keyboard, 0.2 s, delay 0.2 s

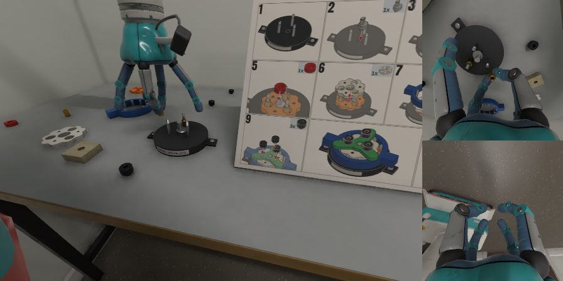R 209 566 -512, -1 100 -1, -87 -1 -49, 30, tips 0 -22 123, 21 0 123, 0 22 123, -21 0 123. L -99 112 279, -1 100 -3, 0 -3 -100, 6, tips 0 9 123, 75 0 122, 0 -10 123, -76 0 122. Base. Head 34 34. Camera 1017, 0 57 82, 100 0 0

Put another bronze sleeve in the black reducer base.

L> d9 f8 w2 i1 x6
